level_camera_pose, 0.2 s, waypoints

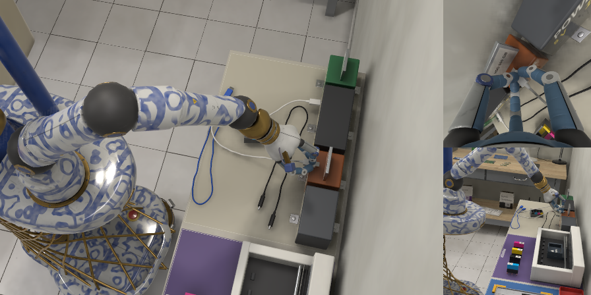R 171 1203 524, 67 72 -16, -71 69 14, 5, tips 0 -5 141, 13 2 145, -13 2 145. Base. Camera 1303, -3 90 43, 100 4 0
R543801381567572484429569514005t500500500i500500500m500500500 B500500500

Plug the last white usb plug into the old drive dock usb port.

R543802381567572484429569514000t500501499i490499496m510498496
